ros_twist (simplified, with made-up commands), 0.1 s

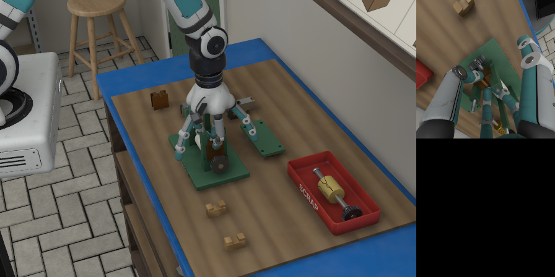R 474 163 102, 0 -2 -100, -21 98 -1, 24, tips 0 -21 145, 89 -29 145, 9 18 145, -9 18 144, -89 -29 145. Base. Camera 362 -1067 986, 7 81 -58, 99 -12 -6

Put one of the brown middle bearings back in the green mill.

twist: {linear: {x: -0.005, y: -0.002, z: 0.141}, angular: {x: 0.00, y: 0.00, z: 0.00}}
gripper: {position: 0.025}
thumb: {thumb_x: 0.000, thumb_y: -0.026, thumb_z: 0.005}
index: {index_x: 0.045, index_y: -0.015, index_z: -0.025}
middle: {middle_x: 0.021, middle_y: 0.024, middle_z: 0.007}
ring: {ring_x: -0.027, ring_y: 0.029, ring_z: 0.006}
little: {little_x: -0.044, little_y: -0.015, little_z: -0.025}
cmd_vel: {linear: {x: 0.000, y: 0.000}, angular: {z: 0.00}}
